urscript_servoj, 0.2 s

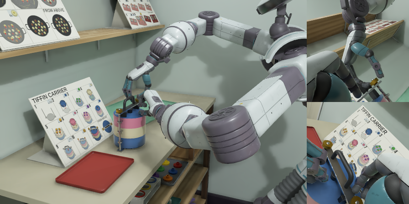R joints 131 40 -109 114 67 -53 57, 707 -18 198, 0 0 -100, 88 48 0, 36, tips 21 30 153, 33 86 154, 9 86 154. L joints 91 65 -92 127 -59 -25 120, 664 78 180, 66 -51 -55, -32 48 -82, 3, tips 21 -41 153, 24 -75 155, 9 -54 93. Torso joints 456. Base. Camera 280 1416 635, 23 -93 -29, -97 -24 1
servoj([2.2915, 0.6911, -1.9011, 1.9889, 1.1679, -0.9190, 0.9888]) # right
rq_move(178) # right
set_thumb([0.021, 0.030, 0.153]) # right
set_index([0.033, 0.086, 0.154]) # right
set_middle([0.009, 0.086, 0.154]) # right
servoj([1.5965, 1.1404, -1.6024, 2.2090, -1.0367, -0.4391, 2.0907]) # left
rq_move(248) # left
set_thumb([0.021, -0.041, 0.153]) # left
set_index([0.024, -0.075, 0.155]) # left
set_middle([0.009, -0.054, 0.093]) # left
set_torso([0.456])
set_base([0.000, 0.000, 0.0000])

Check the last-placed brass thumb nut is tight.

servoj([2.2913, 0.6902, -1.9008, 1.9865, 1.1693, -0.9183, 0.9874]) # right
rq_move(189) # right
set_thumb([0.021, 0.034, 0.153]) # right
set_index([0.033, 0.082, 0.154]) # right
set_middle([0.009, 0.082, 0.154]) # right
servoj([1.5880, 1.1362, -1.6027, 2.2019, -1.0485, -0.4396, 2.0993]) # left
rq_move(211) # left
set_thumb([0.022, -0.024, 0.155]) # left
set_index([0.023, -0.075, 0.155]) # left
set_middle([0.008, -0.054, 0.093]) # left
set_base([0.000, 0.000, 0.0001])
